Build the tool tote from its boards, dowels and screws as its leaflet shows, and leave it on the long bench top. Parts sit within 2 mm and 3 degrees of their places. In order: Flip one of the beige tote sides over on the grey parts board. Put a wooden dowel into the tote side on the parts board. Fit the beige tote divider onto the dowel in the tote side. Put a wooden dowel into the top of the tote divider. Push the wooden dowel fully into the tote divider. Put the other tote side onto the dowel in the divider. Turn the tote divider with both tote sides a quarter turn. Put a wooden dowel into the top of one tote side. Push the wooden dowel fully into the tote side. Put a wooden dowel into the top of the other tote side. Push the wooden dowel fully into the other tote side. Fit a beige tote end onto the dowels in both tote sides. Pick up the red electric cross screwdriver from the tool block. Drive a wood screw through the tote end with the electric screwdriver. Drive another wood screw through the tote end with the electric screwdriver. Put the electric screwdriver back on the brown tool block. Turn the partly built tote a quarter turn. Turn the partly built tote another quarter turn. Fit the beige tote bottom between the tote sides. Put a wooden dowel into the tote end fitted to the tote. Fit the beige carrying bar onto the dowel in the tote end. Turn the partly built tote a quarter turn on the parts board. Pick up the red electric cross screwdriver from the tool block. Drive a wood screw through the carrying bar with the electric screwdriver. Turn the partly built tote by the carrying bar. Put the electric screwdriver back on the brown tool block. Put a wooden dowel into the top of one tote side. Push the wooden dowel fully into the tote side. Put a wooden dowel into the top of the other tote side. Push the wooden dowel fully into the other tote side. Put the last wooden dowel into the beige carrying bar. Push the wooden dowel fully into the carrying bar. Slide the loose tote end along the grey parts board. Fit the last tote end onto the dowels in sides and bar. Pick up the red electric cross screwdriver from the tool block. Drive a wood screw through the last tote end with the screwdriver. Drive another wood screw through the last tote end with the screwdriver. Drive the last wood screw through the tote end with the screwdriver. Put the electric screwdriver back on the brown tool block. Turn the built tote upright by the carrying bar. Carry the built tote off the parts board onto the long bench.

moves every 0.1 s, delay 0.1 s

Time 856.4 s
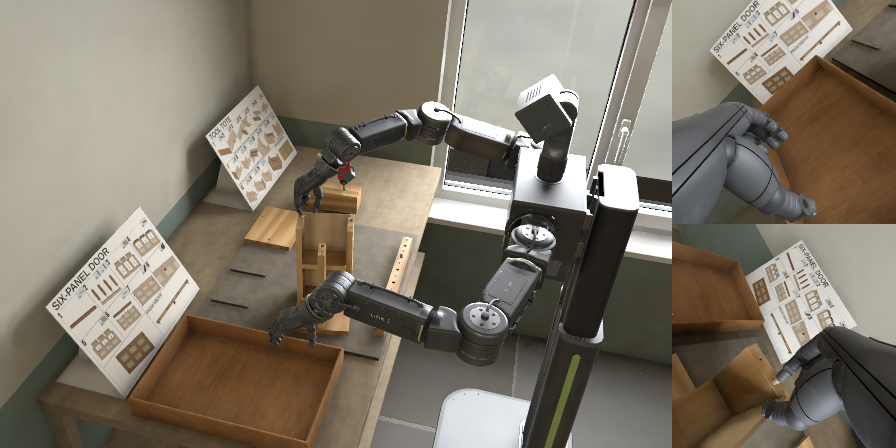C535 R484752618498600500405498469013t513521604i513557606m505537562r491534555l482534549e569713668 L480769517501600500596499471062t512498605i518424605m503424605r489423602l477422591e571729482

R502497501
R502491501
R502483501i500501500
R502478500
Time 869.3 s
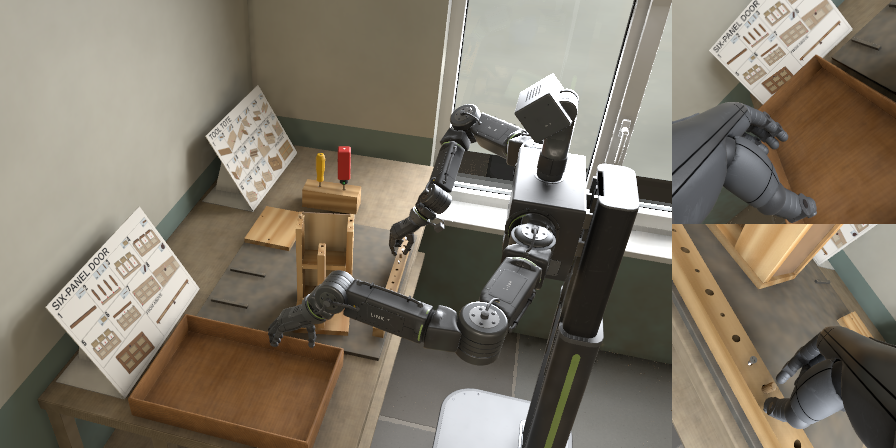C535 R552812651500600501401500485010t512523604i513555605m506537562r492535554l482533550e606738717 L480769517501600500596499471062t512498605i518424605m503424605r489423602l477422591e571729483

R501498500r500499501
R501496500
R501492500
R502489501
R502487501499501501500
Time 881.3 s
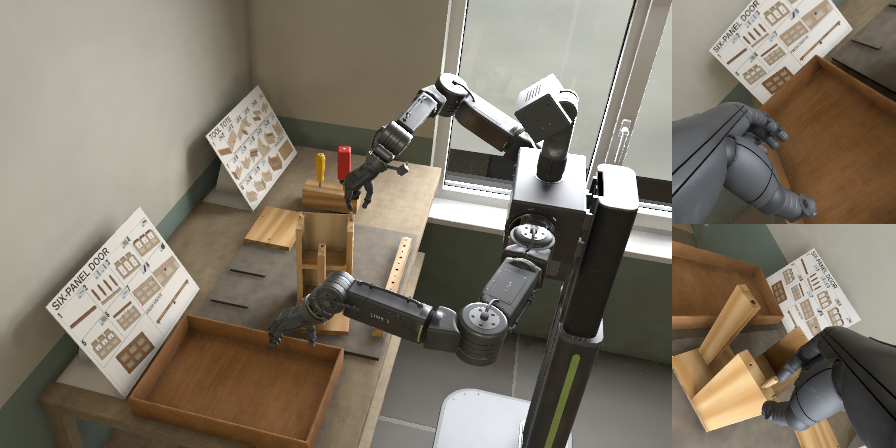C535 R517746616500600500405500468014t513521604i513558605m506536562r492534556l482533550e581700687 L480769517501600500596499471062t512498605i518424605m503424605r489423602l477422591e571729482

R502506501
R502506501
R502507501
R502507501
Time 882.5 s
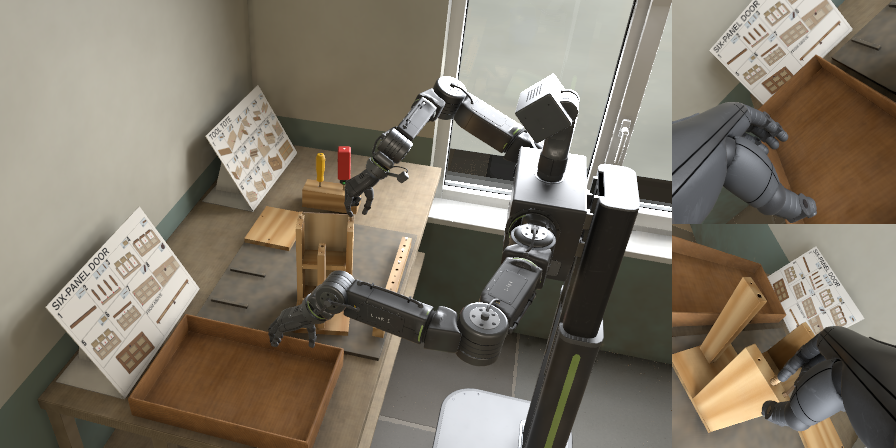C535 R517751615499600500405499468014t513521604i512557605m506536562r492534556l482533550e580703687 L480769517501600500596499471062t512498605i518424605m503424605r489423602l477422591e571729483

R502514502
R502515502i500500501
R502517502
R500500501500500499500i500501502
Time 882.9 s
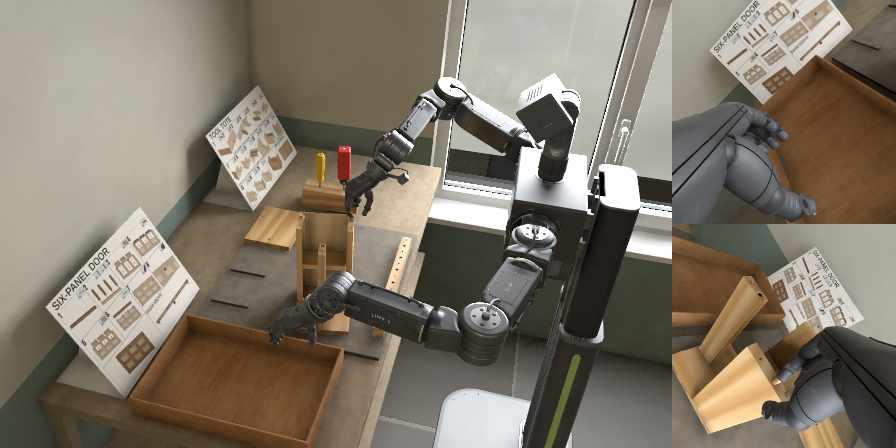C535 R517752615498600499405497468013t513521604i512557604m506536562r492534556l482533550e580703688 L480769517501600500596499471062t512498605i518424605m503424605r489423602l477422591e571729483

R500500502501500498500
hold
Ri500502501
hold
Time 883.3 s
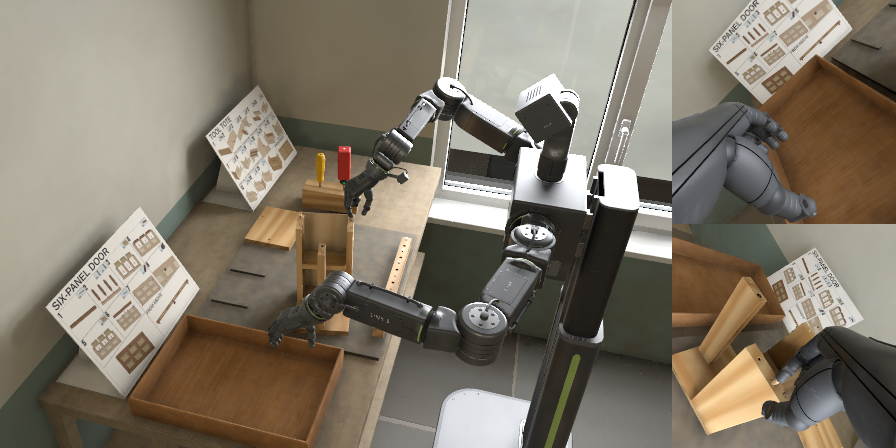C535 R517752615498600499405498468013t513521604i513555606m506536562r492534556l482533550e580704688 L479769517501600500596499471062t512498605i518424605m503424605r489423602l477422591e571729483

Ri500504500
R502501501
R502497501500501498500i500503500
R502492501
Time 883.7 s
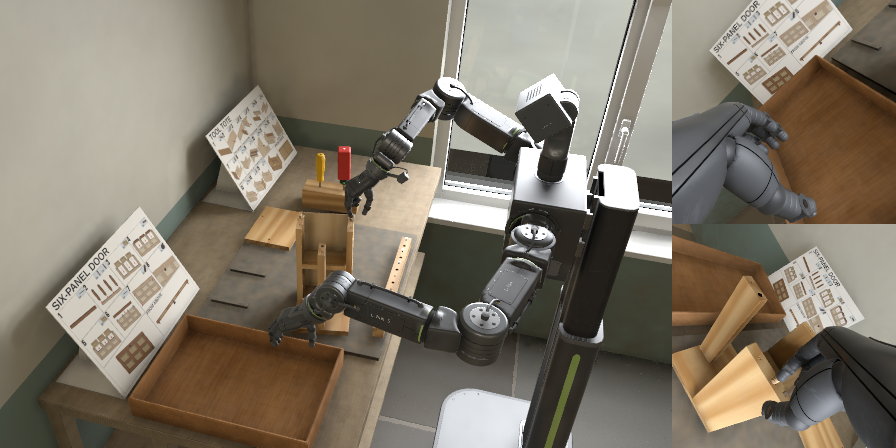C535 R517752616498600500405498468014t513521604i513557606m506536562r492534556l482533550e580703688 L480769517501600500596499471062t512498605i518424605m503424605r489423602l477422591e571729483

R502484501500500499500
R502479500i500499499
R502479500
R501484501i500498499
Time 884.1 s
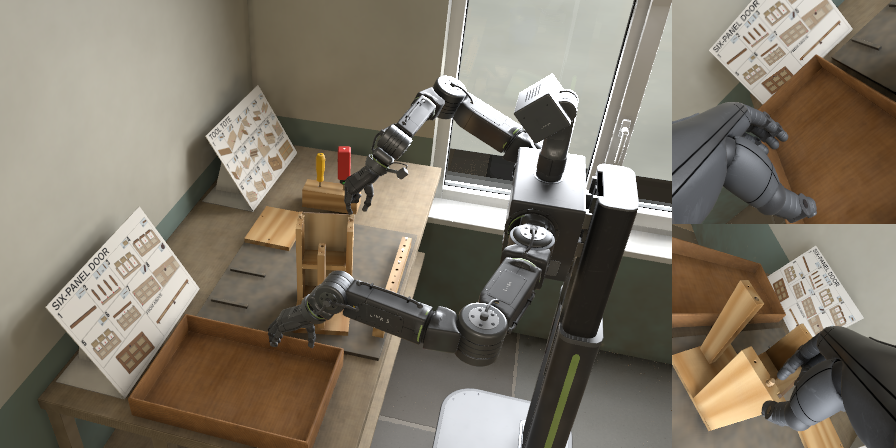C535 R517749616500600500405500468015t513521604i513560606m506536562r492534556l482533550e581702687 L479769517501600500596499471062t512498605i518424605m503424605r489423602l477422591e571729482

R501491501
hold
hold
hold
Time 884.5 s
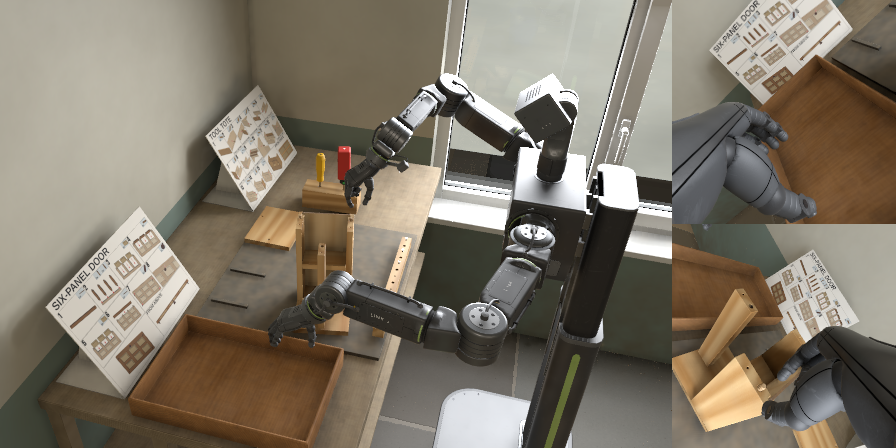C535 R517744615500600500405500468014t513521604i513557605m506536562r492534556l482533550e581700687 L480769517501600500596499471062t512498605i518424605m503424605r489423602l477422591e571729482

R506499495500499500500t500502500i499499500
R511499488500498500500t500503500i500498500
R521499476500495500500t501507499i501494499m500500498r500500498l500500498e497493490
R529500467500493500500t500501500i500501500m499500500r499500500l501500500e496491486
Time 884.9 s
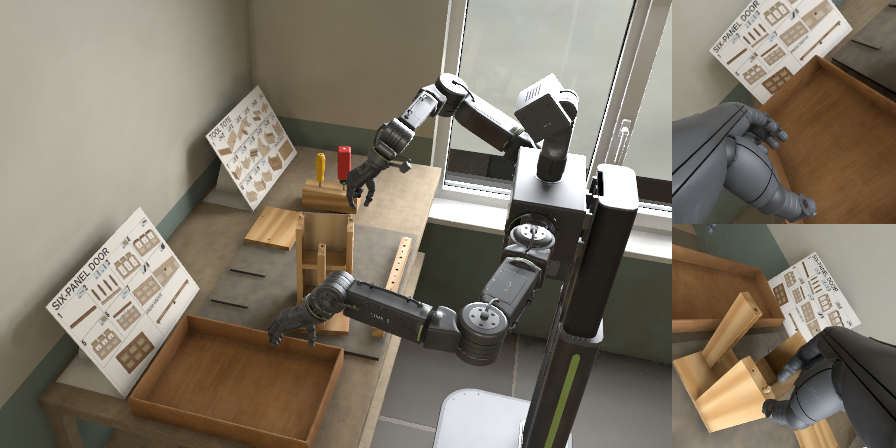C535 R519744613500600500406500467011t513523604i513556605m506536562r492534555l482533550e581700686 L480769517501600500596499471062t512498605i518424605m503424605r489423602l477422591e571729482

R535503460500492500500t500504499i500497499m500500499r500500499
R536508458500492500500t499498501i499502501m500500501r500500501l500500501
R531520464500493500500t500502500i500498500
R524533473500494500500t500497501i500501501
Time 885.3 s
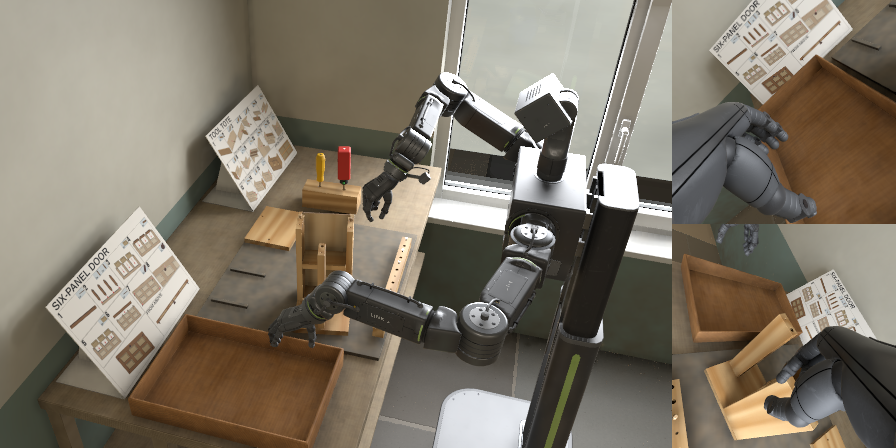C535 R528745601500600500409500460007t513526604i513554605m505536562r492534555l482533550e579697681 L480769517501600500596499471062t512498605i518424605m503424605r489423602l477422591e571729482

R515548484t500498500e487518489
R509559492e486525492
R506564497500499500500e486531493
R506567497e485537493
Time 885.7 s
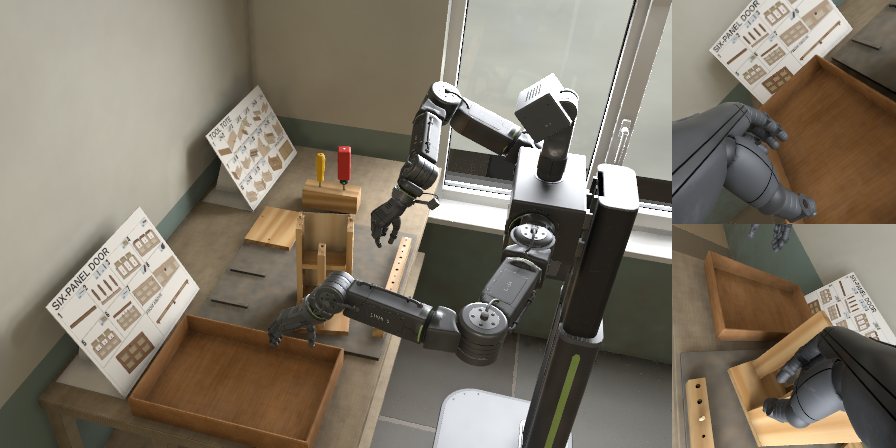C535 R534762593500600501411500455010t513523604i513555606m505536562r492534555l482533550e575702677 L479769517501600500596499471062t512498605i518424605m503424605r489423602l477422591e571729483

R505567497500499500500e486539492
R505566497e487541491
R504563498499499500500e490541492
R504559499
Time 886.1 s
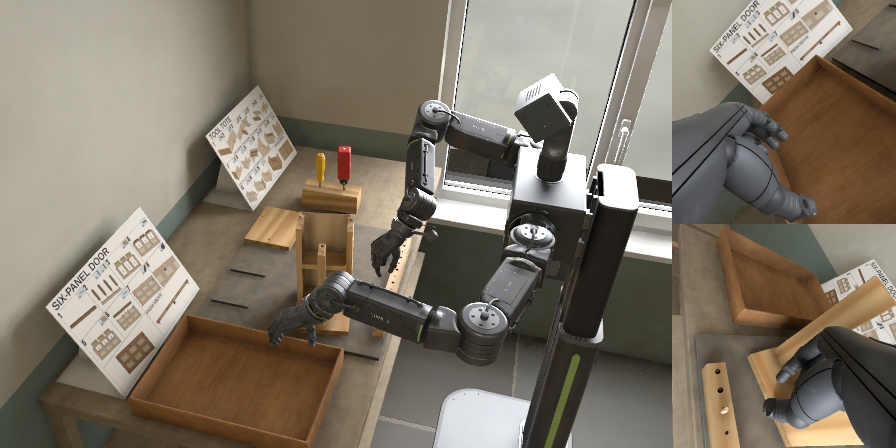C535 R535785592501600501411501454010t513523604i513555606m505536562r492534555l482533550e570715674 L479769517501600500596499471062t512498605i518424605m503424605r489423602l477422591e571729482

R503551499
R503541500
R502529500
R502519501
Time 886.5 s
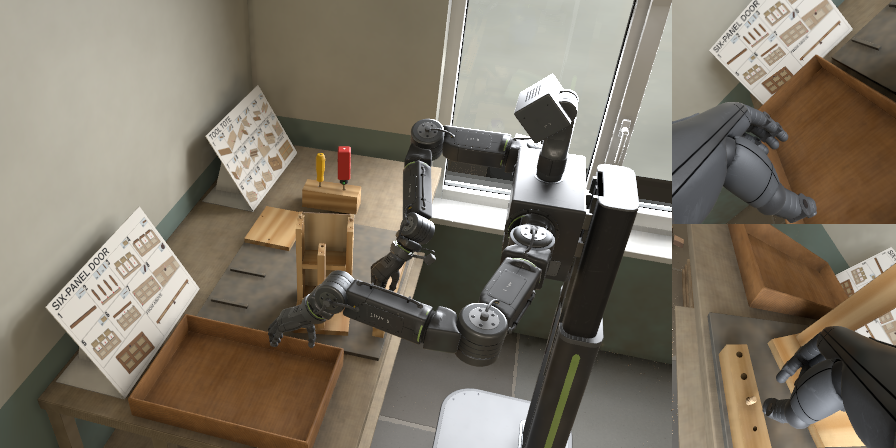C535 R536802592501600500412501453010t513523604i513555606m505536562r492534555l482533550e568728672 L479769517501600500596499471062t512498605i518424605m503424605r489423602l477422591e571729482

hold
R501503501
hold
hold
R501501500
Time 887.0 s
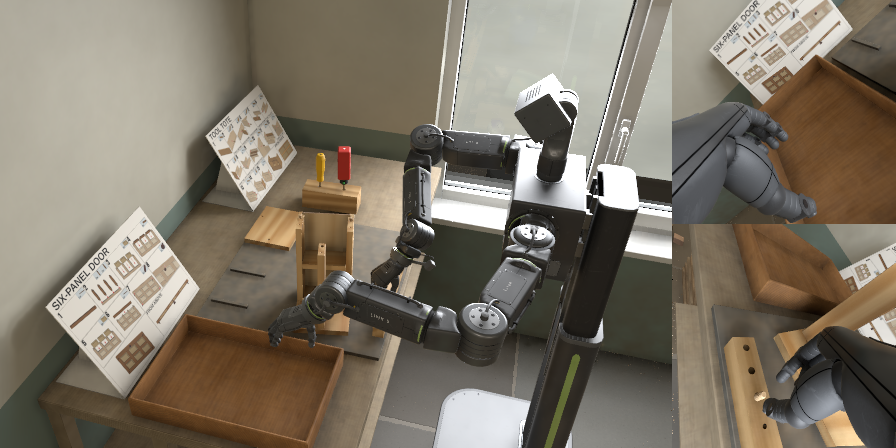C535 R536806592500600500411500453010t513523604i513555606m505536562r492534555l482533550e568732672 L480769517501600500596499471062t512498605i518424605m503424605r489423602l477422591e571729482

R502503500500499500500
R502507500
R502509500500499501500e499503496
R502511500e499506495
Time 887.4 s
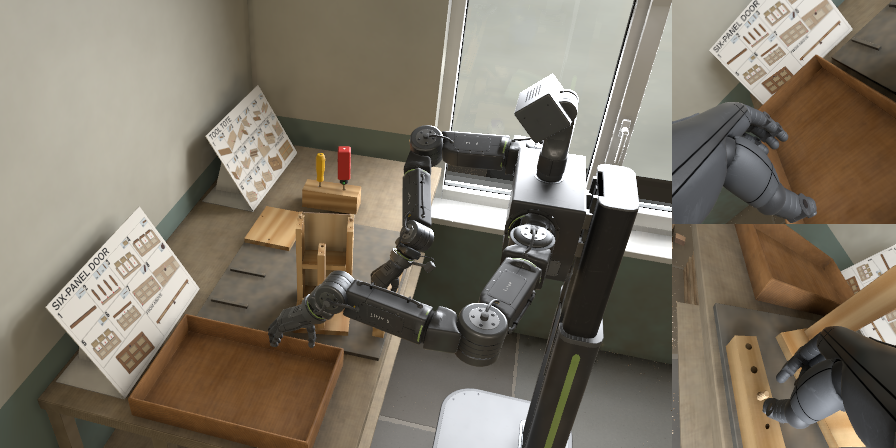C535 R536808591501600500412501453010t513523604i513555606m505536562r492534555l482533550e568733672 L480769517501600500596499471062t512498605i518424605m503424605r489423602l477422591e571729483

R502511501
R502510501
R501507501
hold
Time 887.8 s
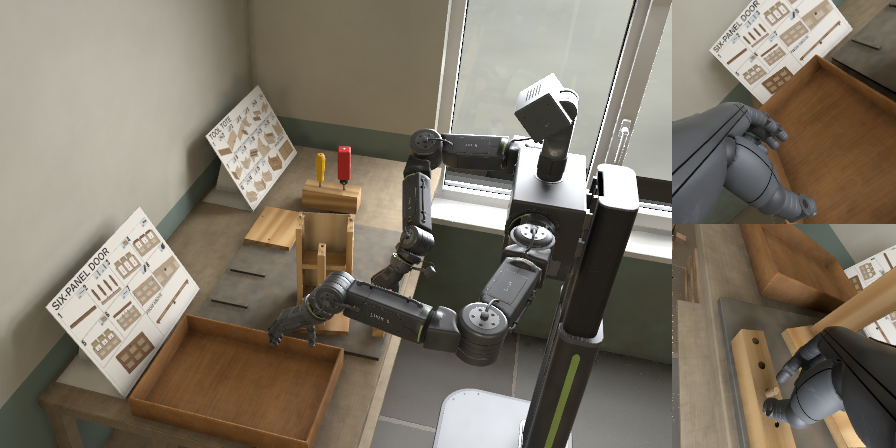C535 R536811591500600500412500453010t513523604i513555606m505536562r492534555l482533550e568735671 L480769517501600500596499471062t512498605i518424605m503424605r489423602l477422591e571729482

hold
hold
Rt500505500i500495500
hold
Rt500505500i500494500
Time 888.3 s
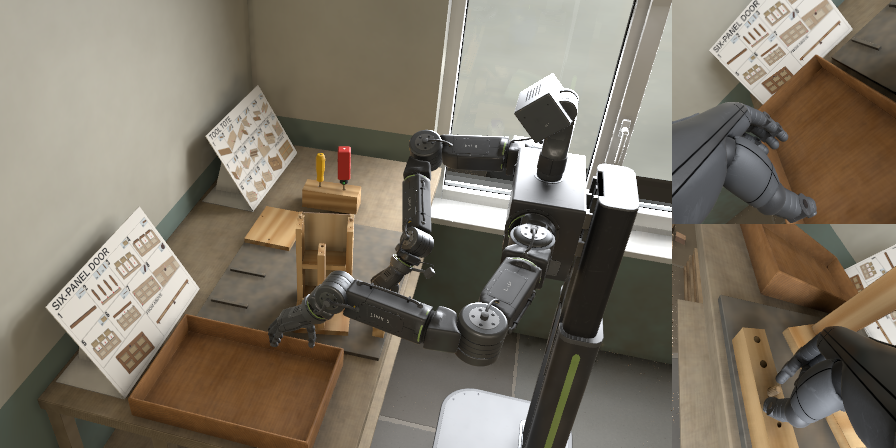C535 R536812591500600500412500453007t513525604i513553606m505536562r492534555l482533550e568736671 L480769517501600500596499471062t512498605i518424605m503424605r489423602l477422591e571729482

Rt500504500i501494500
Rt500504500i501494500
Rt500504500i501494499
Rt500502499i500496498
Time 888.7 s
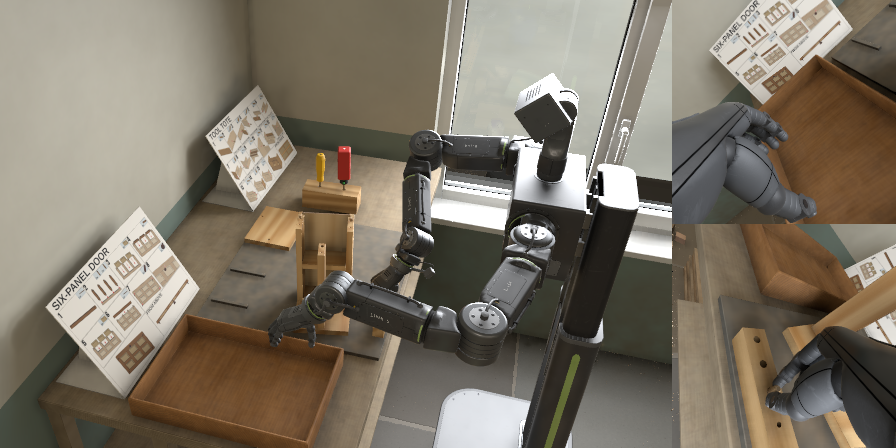C535 R536812591500600500412500453000t513529605i514547606m505536562r492534555l482533550e568736671 L480769517501600500596499471062t512498605i518424605m503424605r489423602l477422591e571729482

Rt501507498i501493497m500500498r500500498l500500499
Rt501508497i501492497m500500497l501500498
Rr500500497
Rm500500497l501500498
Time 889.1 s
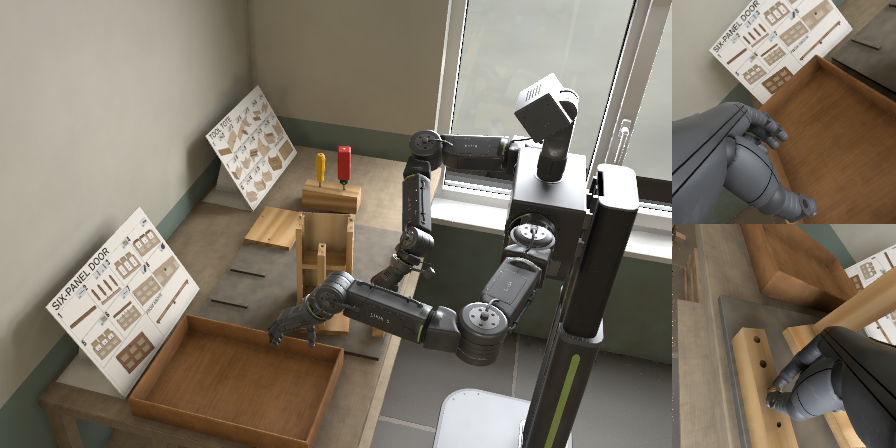C535 R536812591500600500412500453000t513530604i514546605m506536560r492534554l482533548e568736671 L480769517501600500596499471062t512498605i518424605m503424605r489423602l477422591e571729482

Rr500500498l500500498
Rm500500497r500500498l500500498
hold
R502497501m500500497r500500498l500501498
R502493501
